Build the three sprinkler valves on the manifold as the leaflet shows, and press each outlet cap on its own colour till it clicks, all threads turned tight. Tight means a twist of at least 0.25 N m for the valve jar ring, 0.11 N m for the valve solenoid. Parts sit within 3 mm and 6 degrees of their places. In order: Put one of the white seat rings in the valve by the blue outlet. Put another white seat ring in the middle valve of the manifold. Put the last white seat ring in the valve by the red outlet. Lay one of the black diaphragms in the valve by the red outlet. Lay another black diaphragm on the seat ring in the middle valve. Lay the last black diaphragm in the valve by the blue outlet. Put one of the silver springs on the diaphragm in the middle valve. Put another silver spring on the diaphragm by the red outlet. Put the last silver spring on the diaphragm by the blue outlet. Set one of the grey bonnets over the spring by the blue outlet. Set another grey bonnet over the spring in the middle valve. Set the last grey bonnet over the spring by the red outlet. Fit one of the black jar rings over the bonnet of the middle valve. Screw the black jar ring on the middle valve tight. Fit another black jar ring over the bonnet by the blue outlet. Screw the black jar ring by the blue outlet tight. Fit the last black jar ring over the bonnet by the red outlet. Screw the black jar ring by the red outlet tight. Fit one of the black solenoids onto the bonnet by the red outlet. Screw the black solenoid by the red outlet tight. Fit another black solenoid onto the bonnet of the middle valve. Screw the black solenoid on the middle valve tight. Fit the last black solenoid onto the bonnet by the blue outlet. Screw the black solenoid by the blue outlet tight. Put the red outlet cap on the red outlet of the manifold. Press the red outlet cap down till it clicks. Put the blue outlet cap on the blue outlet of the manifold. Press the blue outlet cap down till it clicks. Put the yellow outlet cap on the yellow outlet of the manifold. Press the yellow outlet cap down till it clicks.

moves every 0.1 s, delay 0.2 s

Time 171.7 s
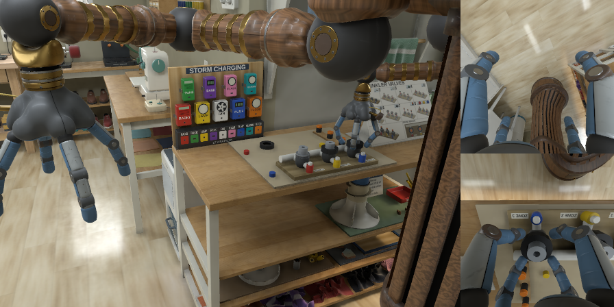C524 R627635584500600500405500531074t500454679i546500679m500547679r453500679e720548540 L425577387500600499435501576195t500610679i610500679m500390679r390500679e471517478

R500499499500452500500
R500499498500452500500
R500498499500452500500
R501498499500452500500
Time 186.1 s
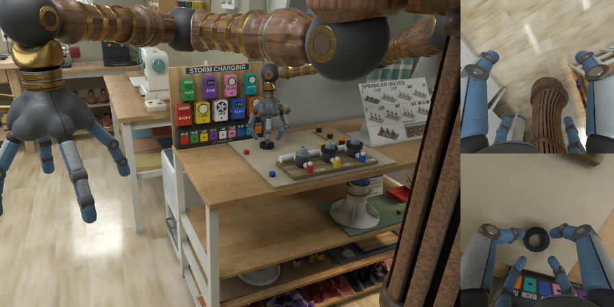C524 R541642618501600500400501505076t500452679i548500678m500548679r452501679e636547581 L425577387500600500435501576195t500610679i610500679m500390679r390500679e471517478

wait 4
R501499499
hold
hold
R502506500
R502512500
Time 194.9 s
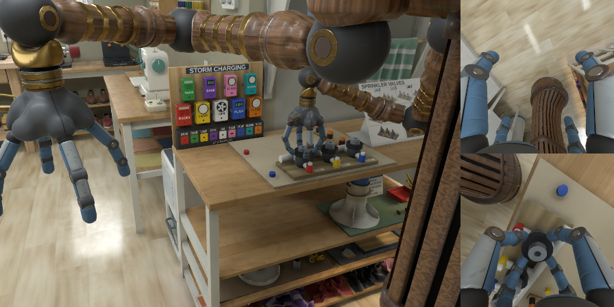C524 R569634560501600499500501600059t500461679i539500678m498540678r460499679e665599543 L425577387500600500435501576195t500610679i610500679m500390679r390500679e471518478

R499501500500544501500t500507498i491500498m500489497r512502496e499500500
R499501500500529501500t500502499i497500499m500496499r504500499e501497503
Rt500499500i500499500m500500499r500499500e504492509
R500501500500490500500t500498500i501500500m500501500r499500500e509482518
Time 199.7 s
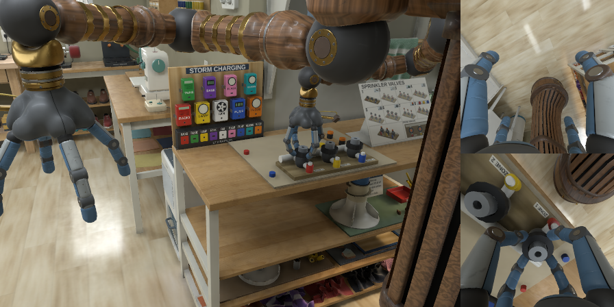C524 R569635561500600500404500472059t500461679i541499679m500540679r462499679e672553573 L425577387500600500435501576195t500610679i610500679m500390679r390500679e471518478

R498499498500550500500
R498499498501551501500m500489496r512501495e498531484
R498499498501552500500
R498499498500552500500
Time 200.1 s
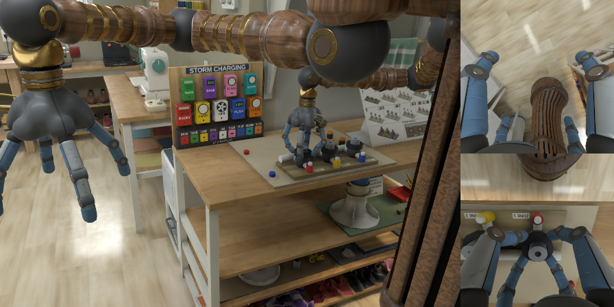C524 R569635561501600500412501548059t500460679i541499678m499539679r462499679e673567567 L425577387500600500435501576195t500610679i610500679m500390679r390500679e471518478

R498499498500552501500e494532480
R498499499501553501500
R498499499501554500500i489499496
R498499499500554500500e486534474
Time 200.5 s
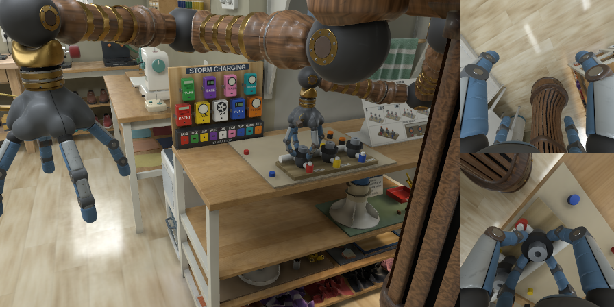C524 R569635560501600499474501596060t500461679i540500678m498540679r461499679e672581558 L425577387500600500435501576195t500610679i610500679m500390679r390500679e471518478

R498499499501554500500
R498499499501546500500
R499499500501525500500e491514488
R499499500i489497496m502486495r514500495
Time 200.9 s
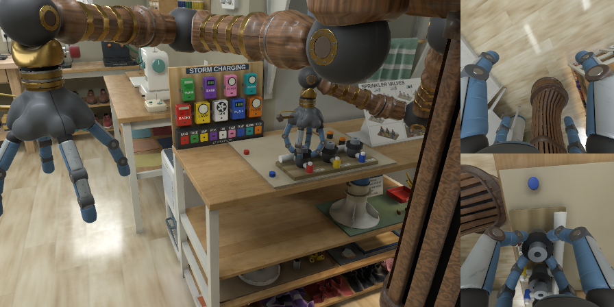C524 R569635560500600499545501589060t500461679i540500678m498540679r461499679e667596546 L425577387500600500435501576195t500610679i610500679m500390679r390500679e471518478

hold
hold
R499499500500501501500t500506498i493498498m501492498r508500497e500496504
R499499500500500501500t500501500i499500500m500499500r501500500e504490510
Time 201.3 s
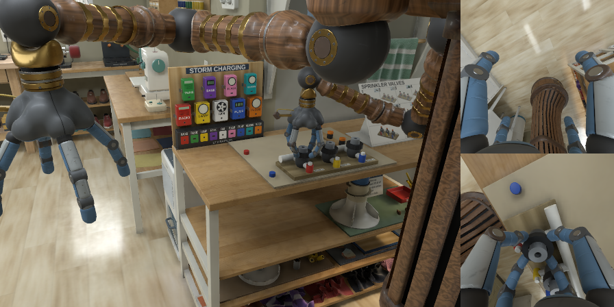C524 R569635560501600499571500570059t500462679i540500678m499541679r461500678e665600543 L425577386500600500435501576195t500610679i610500679m500390679r390500679e471518478

R499499500500489501500t500499500i501500500m500501500r499500500e507481519
R499499500500477500500t500499500i501500500m500501500r499500500
R500499500500471500500t500498500i502500500m501502500r499500500e506479519
R500499500500469501500t500497500i503500500m501502500r498501500
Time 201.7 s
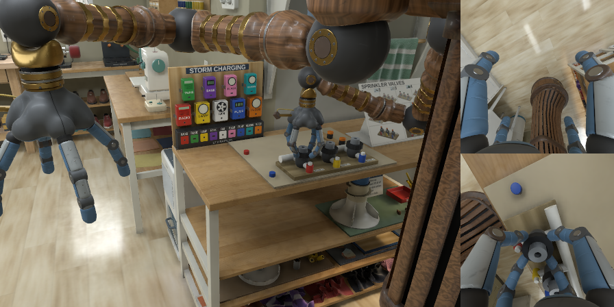C524 R569635560500600499568500574062t500461679i541501679m498542679r459500679e667596547 L425577387500600500435501576195t500610679i610500679m500390679r390500679e471518478

R500499500500461501500t500494499i506500500m501505499r495501499e507474520
R501499499500452501500t500494499i504500500m501503499r495501499
R501499499500448500500t500496500e505466525
R500499499500448500500m501500500r499500500
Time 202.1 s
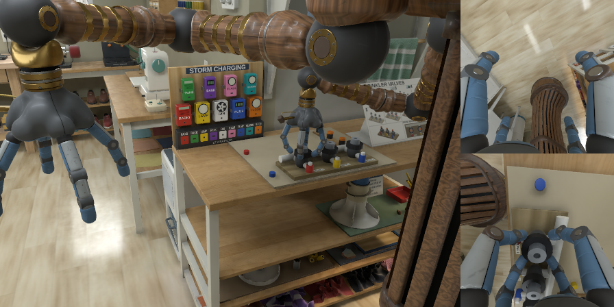C524 R569635560500600500524500597069t500457679i544501679m499545679r456499679e670586555 L425577387500600500435501576195t500610679i610500679m500390679r390500679e471518478

R500499500499448500500i500499500
R501499500499449500500e501467519
R501499499500451500500
R501499499500455501500
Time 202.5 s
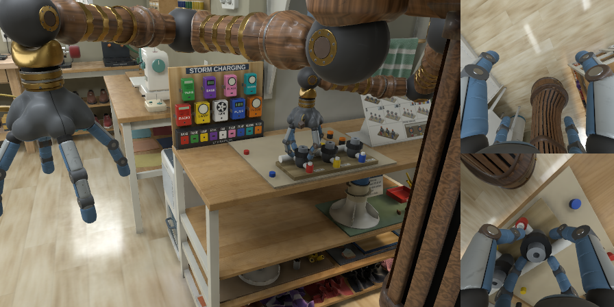C524 R569635560501600500446500584074t500453679i546501679m500547679r452500678e672571565 L425577387500600500435501576195t500610679i610500679m500390679r390500679e471518478

R500499499499458500500
R500499499499457500500e496483509
R500499499500454500500
R501499499500451500500
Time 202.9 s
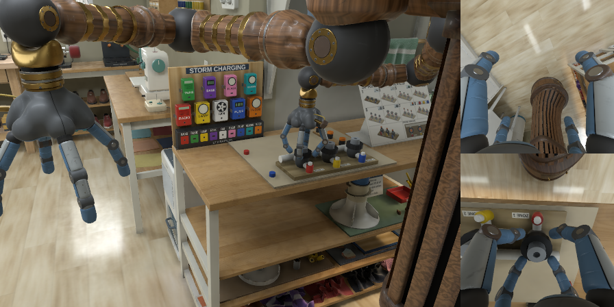C524 R569635560501600500404501528074t500453679i546500679m500547679r453500678e672559571 L425577387500600500435501576195t500610679i610500679m500390679r390500679e471518478

R501499499500450500500
R501499499500450500500
R500499499500451500500
R500499499499452500500
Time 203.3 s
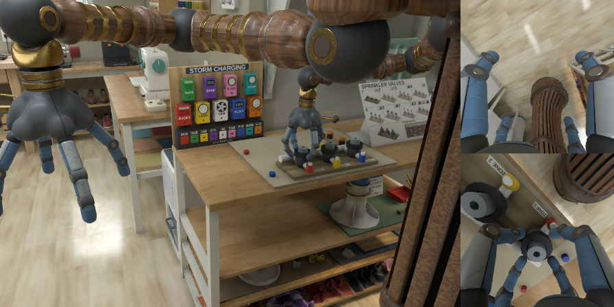C524 R569635560500600500407501464074t500453679i546500679m500547679r453500678e671549575 L425577387500600499435501576195t500610679i610500679m500390679r390500679e471518478

R501499499499452500500e492474509
R500499499500452501500
R500499499500452501500
R501498500500452500500
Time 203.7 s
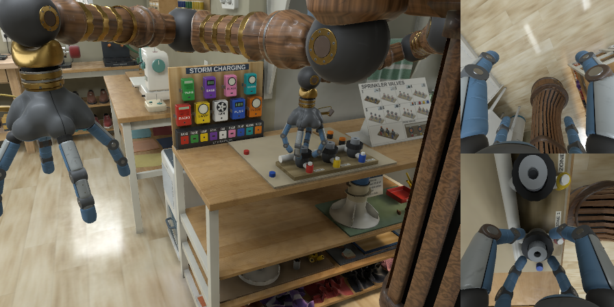C524 R569635560500600500466500406074t500453679i546500679m500547679r453500678e668538579 L425577387500600499435501576195t500610679i610500679m500390679r390500679e471518478

R501499499500453500500t500501500e489477506
R500499499500453500500t500505500i496500500m500495500r504500500
R500499500500452500500t500505500
R500499499500458500500t500505500i496500500r504500500
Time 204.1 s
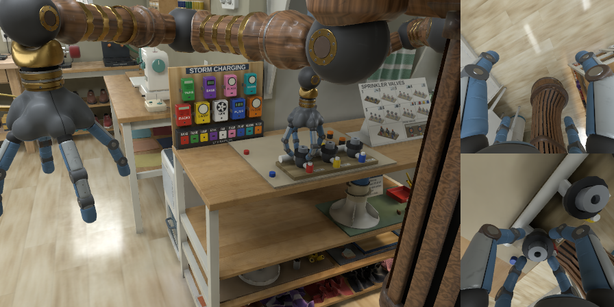C524 R569635560500600500530500405074t500453679i546500679m500547679r453500678e664527582 L425577387500600500435501576195t500610679i610500679m500390679r390500679e471518478

R501499499500477500500t500505500i496500500m501500500r504500500
R501499499500500501500t500505500i500501500m500501500r504500500
R500499499500524501500t500505500i501500500r504500500
R501500499500541500500t500500499r504500501e506516498
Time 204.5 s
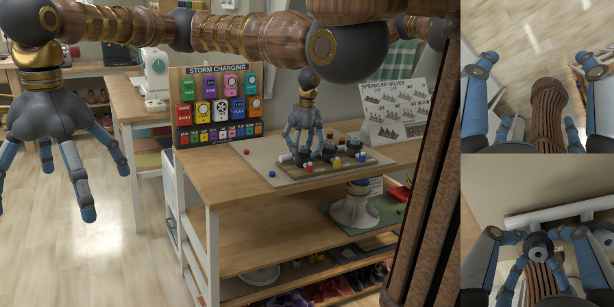C524 R569635560500600500583500444064t500460679i543500679m500543679r457500678e661520583 L425577387500600500435501576195t500610679i610500679m500390679r390500679e471518478

R501500499500548500500r504500501
R501500499500549500500t500503499i498500500m500498500r501500500
R501499499500548500500t500508498i493500498m500493498r505500497
R501500499500547500500t500511497i487501496m500488496r510500495
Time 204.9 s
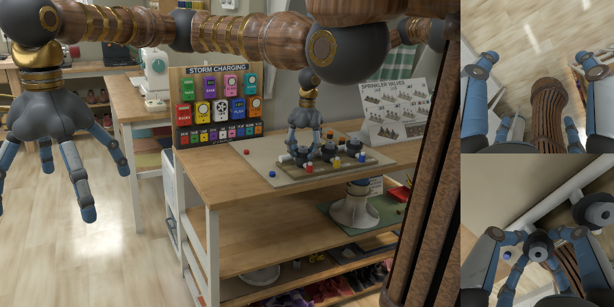C524 R569635560499600500551500414064t500461679i544500679m500544679r460500679e664527582 L425577387500600500435501576195t500610679i610500679m500390679r390500679e471518478

R501500498500548499500t500512496i486501495m500487496r513500495e503522495
R500499497500549499500
R500499497500549500500m501489496
R500499497500550500500
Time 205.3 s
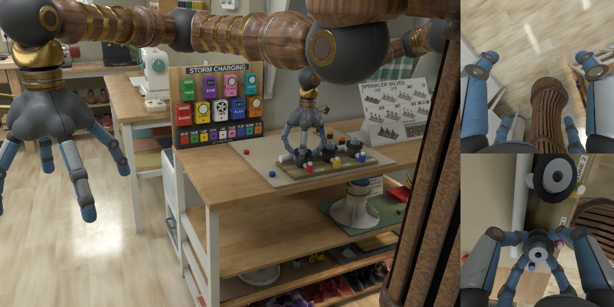C524 R569635561499600500479500402060t500462679i542500679m499542678r462500678e668537579 L425577387500600500435501576195t500610679i610500679m500390679r390500679e471518478

R500499497500550500500e502526492
R499499497500549500500
R499499497500549500500
R498499497500550501500
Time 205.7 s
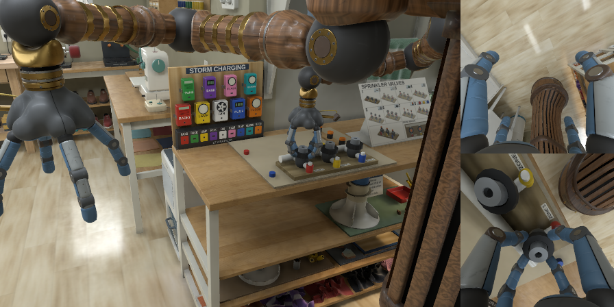C524 R569635561500600500412501453060t500462679i542500679m499541678r462500678e671548575 L425577387500600499435501576195t500610679i610500679m500390679r390500679e471518478

R498499497500550501500e500529487
R498499497500550500500
R497499497500551500500
R497499498500551501500e497532483
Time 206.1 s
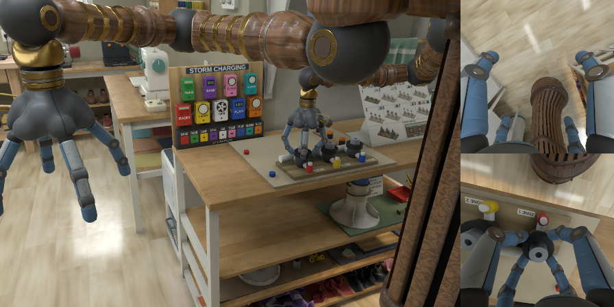C524 R570635561500600500404500528060t500461679i542500679m499541678r462500679e673561570 L425576387500600500435501576195t500610679i610500679m500390679r390500679e471518478

R497499498501552501500i488499496m503490497r512500495
R497499499501552500500
R497499499500552501500e492533478
R497499499501554501500
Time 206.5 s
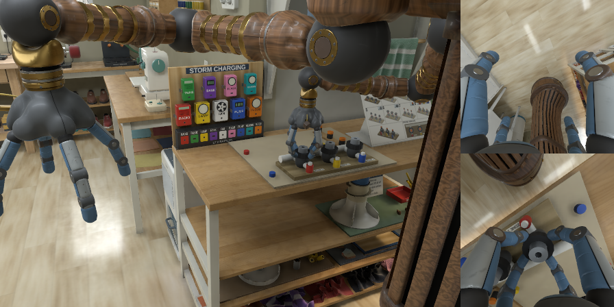C524 R570635560501600500453501588060t500461679i541500678m499541678r461499679e673575562 L425577387500600500435501576195t500610679i610500679m500390679r390500679e471518478

R497499499501555500500e487534475
R498499499501555500500
R498499499501548500500t500507497i493499497m502492497r509499496e486528476
R499499499501528500500t500502499i498500499m500498499r502500499e493511491
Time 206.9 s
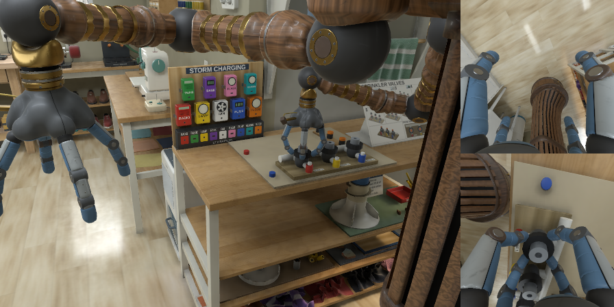C524 R569635560500600499534501594060t500462679i541500679m499542679r461500679e669591551 L425577387500600500435501576195t500610679i610500679m500390679r390500679e471518478

R499499500501506500500t500499500i501500500m500501500r499500500e501492508
R499499500501487500500t500498500i501500500m500501500r498500500e506480520
R500499500500475500500t500498500i502499500m500501500r498500500
R500499500500471500500t500497500i503500500m500502500r498500500e506479518
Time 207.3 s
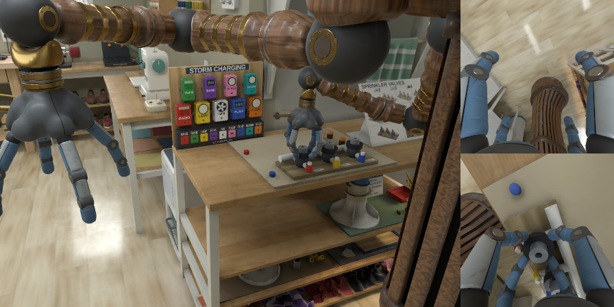C524 R569635560500600499571500570062t500461679i543501679m498543679r460500679e667596546 L425577386500600500435501576195t500610679i610500679m500390679r390500679e471518478

R500499500500469501500t500493500i506500500m501506500r495500500
R501499499499460501500i504500500m501505500r495500500e506474520
R501499499500452500500i501500500m501502500
R500499499500448500500m501498500e503466524
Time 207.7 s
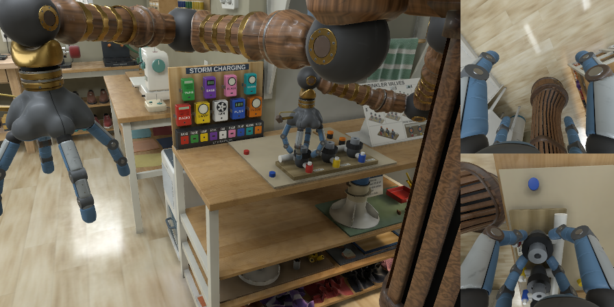C524 R569635560500600500537500593069t500457679i546500679m499546679r456500679e670587554 L425577387500600500435501576195t500610679i610500679m500390679r390500679e471518478

R500499499499447500500
R501499500499449500500e501468520
R501499499500450500500
R500499499500452501500e498469517
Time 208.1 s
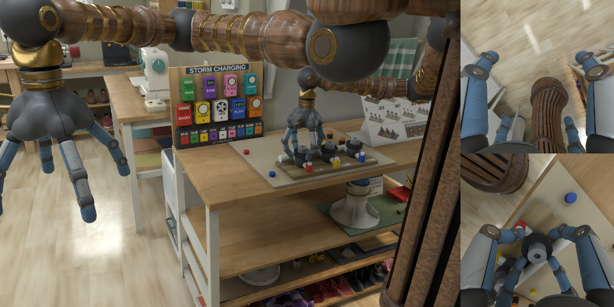C524 R569635560501600500460500592074t500453679i547500679m500547679r453500679e672572564 L425577387500600500435501576195t500610679i610500679m500390679r390500679e471518478

R500499499499455501500
R501499500499458500500e498486507
R501499499500457500500
R501499499500453500500
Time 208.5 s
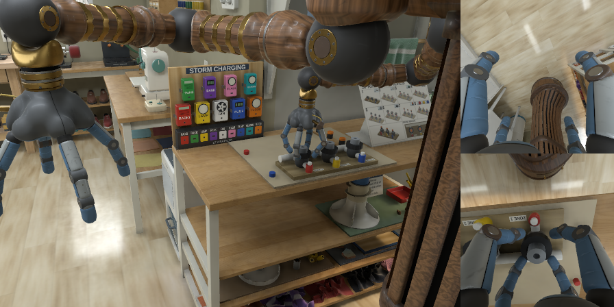C524 R569636560500600500409500540074t500453679i547500679m500546679r453500679e672559571 L425577387500600500435501576195t500610679i610500679m500390679r390500679e471518478

R500499499500450500500
R500499499500450500500
R500499499500451500500e492473511
R500499499500451500500
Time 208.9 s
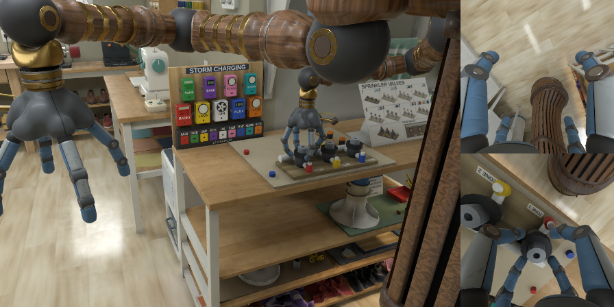C524 R569635560500600500402500479074t500453679i547500679m500546679r453500679e671550575 L425577387500600500435501576195t500610679i610500679m500390679r390500679e471518478

R501499499500452500500
R501499499500452500500
R501499499500452500500
R500499499500452500500e490477507
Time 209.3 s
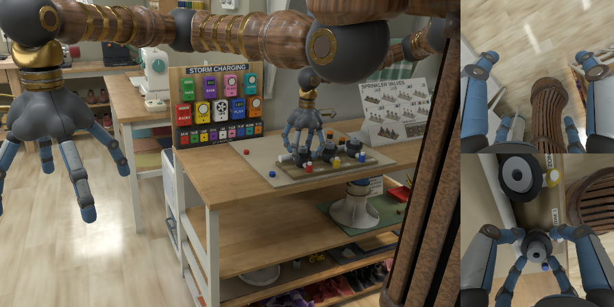C524 R569636560500600501452501412074t500453679i547500679m500546679r453500679e668539579 L425577387500600499435501576195t500610679i610500679m500390679r390500679e471518478

R500499499499452500500
R500498500499452500500t500503500i499500500m500499500r502500500
R501499500500453500500t500506500i496500500m500495500r505500500e490477505
R501499499500453501500t500506500
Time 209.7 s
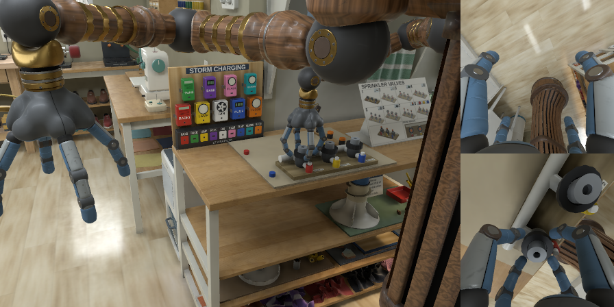C524 R569636560500600500525500403074t500453679i547500679m500546679r453500679e664528582 L425577387500600499435501576195t500610679i610500679m500390679r390500679e471518478

R501499499500461501500t500506500i496500500m500495500r505500500
R500499499500481500500t500506499i496500500m500495500r505500500
Rt500501499i495500500m500495500r505500500
R501499499500500500500i500499500m500500499r505500500
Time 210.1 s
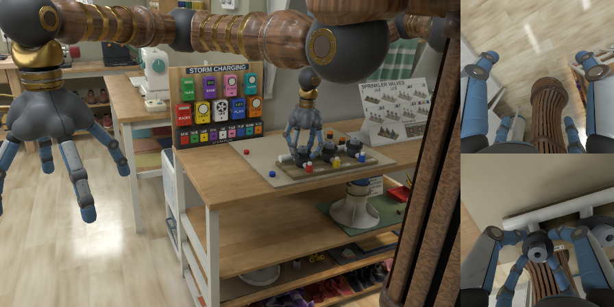C524 R569635560499600500580500441063t500459679i543500679m500542679r458500679e660519583 L425577387500600500435501576195t500610679i610500679m500390679r390500679e471518478

Rt500502499i499500499m500498499r501500499
Rt500507498i494500498m500493498r506501498
Rt500510497i488500496m500488496r510501496
R500499499500510500500t500512496i485500495m500485495r514500495
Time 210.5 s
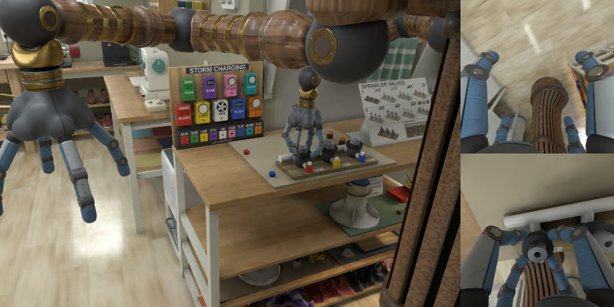C524 R569635560500600500583500444062t500459679i543500679m500541679r461499679e660519583 L425577387500600500435501576195t500610679i610500679m500390679r390500679e471518478

R500499499500529500500
R501499499500543500500
R501499498500547500500
R501499498500548500500e506521496
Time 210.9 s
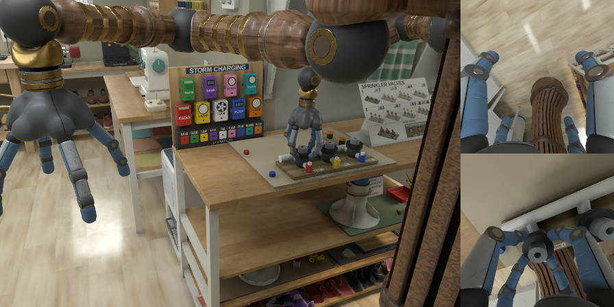C524 R569635561500600500563500422059t500461679i541500679m501540679r462500679e661522583 L425577387500600500435501576195t500610679i610500679m500390679r390500679e471518478

R501499498500548500500
R501499498500548500500
R500499498500548500500
R500500497500548500500e503521495
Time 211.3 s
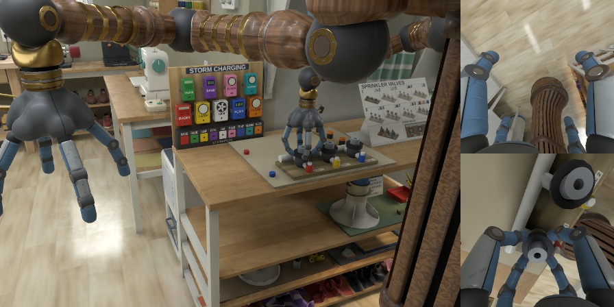C524 R569636561499600500493500400059t500460679i541500678m500539679r462500679e666531581 L425577387500600500435501576195t500610679i610500679m500390679r390500679e471518478

R500499497500548500500
R500499497500548499500
R500499497500549500500
R500499497500550500500
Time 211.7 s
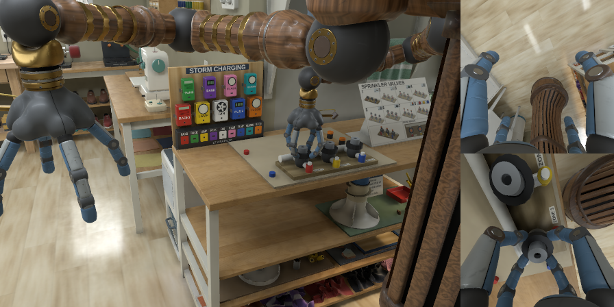C524 R569636561500600500427500431059t500460679i541500678m500539679r461499679e669541578 L425577387500600500435501576195t500610679i610500679m500390679r390500679e471518478

R500499497500550500500
R500499497500550500500e501528489
R500499497500550500500
R499500497500550500500
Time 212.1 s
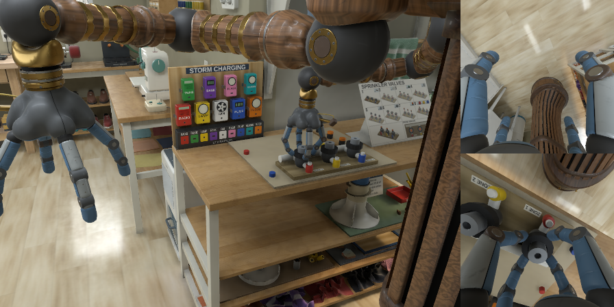C524 R569636561500600501400500502059t500460679i540500678m499540679r461499679e672554573 L425577387500600500435501576195t500610679i610500679m500390679r390500679e471518478

R499499497500550500500e498531485
R499499497500550500500i488500496m502487495r514500494
R499500497500551500500e496531483
R499499497500552500500
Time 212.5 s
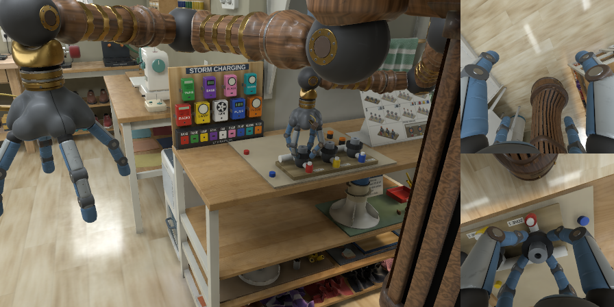C524 R569636561501600500430500572059t500461679i540500678m499540679r461499679e673567567 L425577387500600500435501576195t500610679i610500679m500390679r390500679e471518478

R499499498500553500500
R499499498500553500500e491534477
R499499498501553500500
R499499498501554500500e487534474
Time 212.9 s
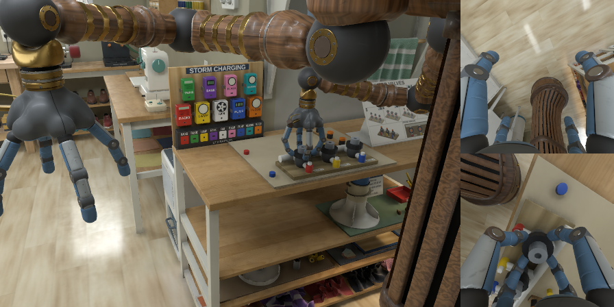C524 R569636561500600499504501600059t500461679i541500679m500540679r461500679e672582557 L425577387500600500435501576195t500610679i610500679m500390679r390500679e471518478

R499499499500555500500
R499499499500549500500i487503495m497486495r513495495e483529474
R499500499501528500500i488507495m492486495r513491495
Ri488510496m487486495r514486495
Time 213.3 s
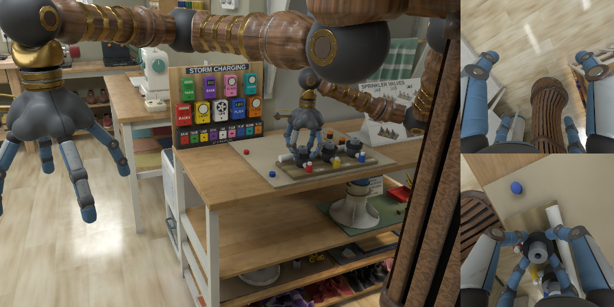C524 R569636560500600499576501565059t500461679i540495678m507540679r462506678e667597545 L425577387500600500435501576195t500610679i610500679m500390679r390500679e471518478

Rt500509497i489512496m484485495
R501499499500502500500
hold
Ri489505496r516495493
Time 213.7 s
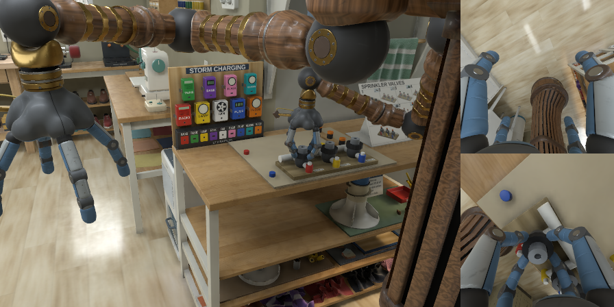C524 R569636561500600500584500554059t500462679i540500678m508541679r461501679e665601541 L425577387500600500435501576195t500610679i610500679m500390679r390500679e471518478

Rt500506498i493503498m496490497r510497497
Rt500501499i498501499m500498499r502499499e500495506
Rt500499500i501500500m501501500r499500500
R500500499500501500500t500499500i501500500m501501500r498500500
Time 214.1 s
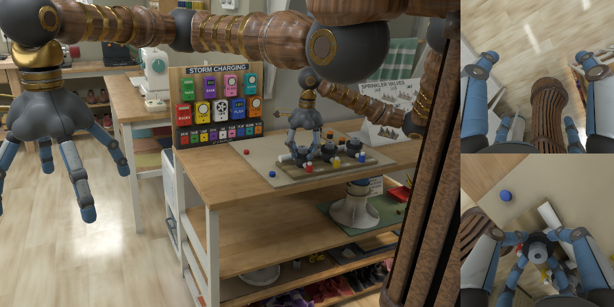C524 R569636560500600500584500554060t500462679i541501679m501541679r461500679e665601541 L425577387500600500435501576195t500610679i610500679m500390679r390500679e471518478

Rt500498500i502500500m500502500r498500500e499498503
Rt500498500i502500500m500502500r498500500
Rt500492500i507500500m499506500r494500500
Ri505500500r494500500
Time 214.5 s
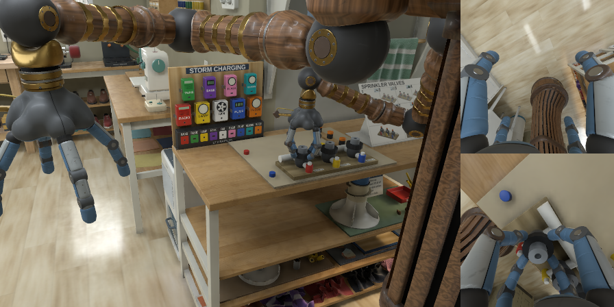C524 R569636560500600500585500553064t500460679i542500679m502543679r459500679e666599543 L425577387500600500435501576195t500610679i610500679m500390679r390500679e471518478

Ri503500500m499503500
Rm499500499
hold
R501498499e501494506
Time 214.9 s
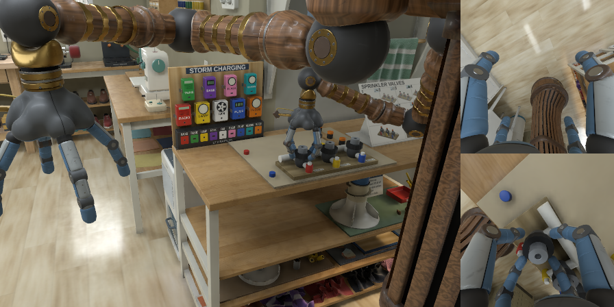C524 R569636560500600500585500553077t500452679i548500679m501548679r453500679e666599543 L425577387500600500435501576195t500610679i610500679m500390679r390500679e471518478

R501497499e502490510
R501493500e501489512
R501486500500498500500t500505500i496500500m500497500r504500500e502483518
R501477501500490500500t500510500i491500500m500491500r510500500e506466531
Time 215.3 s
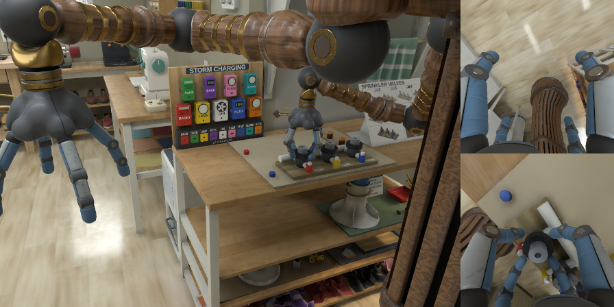C524 R569635560500600500585500553076t500452679i548500679m500547679r452500679e667597545 L425577387500600500435501576195t500610679i610500679m500390679r390500679e471518478

R504473504500482500500t500513500i488500500m500489500r512500500e512451539
R511474510500477500500t500513500i488500500m500489500r513500500e517450533
R517476515499476500500t500506500i489500500m500489500r507500500e519461521
R522481520499474500500t500505500i495500500m500495500r506500500e523471510
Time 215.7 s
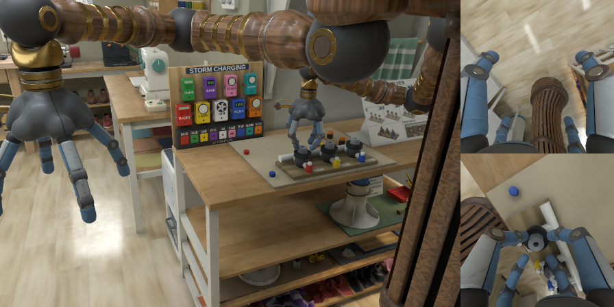C524 R569627561500600500576499565060t500461679i540500679m500540679r460500679e670583557 L425577387500600500435501576195t500610679i610500679m500390679r390500679e471518478

R529490528499470500500i496500500m500495500r504500500e528472504
R534498533499467500500t500506498i493500497m500494497r508500497e533472499
R535505534500466500500t500501500i498500500m500499500r502500500e532475496
R535510534500466500500m500499500e528477495
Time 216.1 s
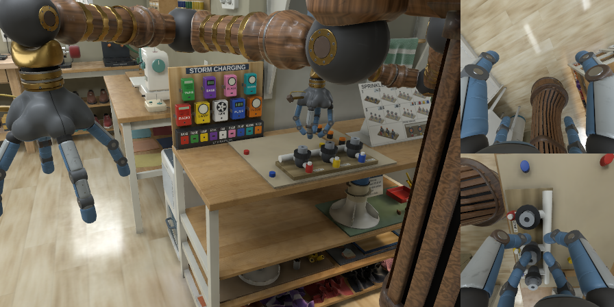C524 R579619571501600500543500590043t500469679i531500679m500532679r469500679e681568563 L425577387500600500435501576195t500610679i610500679m500390679r390500679e471518478

R534512533500466500500r498500501
R533513532500466500500m500500501
R532514532500466500500
R533515532501465500500e516482496
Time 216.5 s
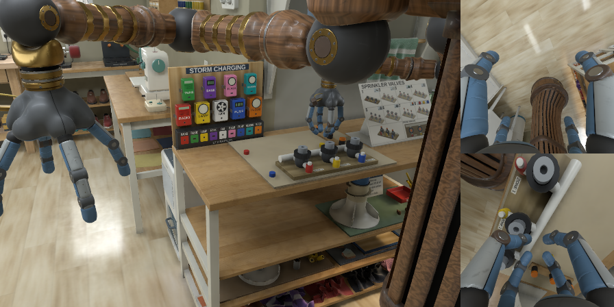C524 R596624588500600499485501599039t500471679i529500679m500529678r471500679e695557560 L425577387500600500435501576195t500610679i610500679m500390679r390500679e471518478

R533515532501465500500
R533514532500466500500
R532514532500466500500
R530512529501466500500e506487500
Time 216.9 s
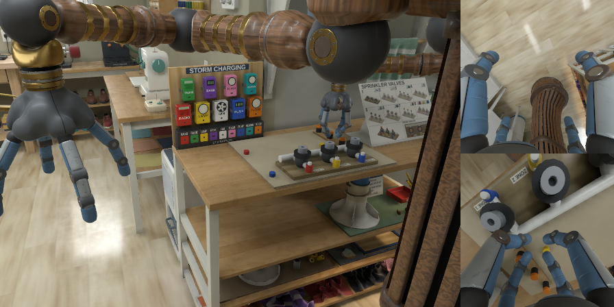C524 R611632603500600499437501577039t500471679i529500679m500529679r471500679e703550557 L425577387500600500435501576195t500610679i610500679m500390679r390500679e471518478

R526508524501466500500
R520504518501468500500
R513501512501472500500
R508499507501478500500
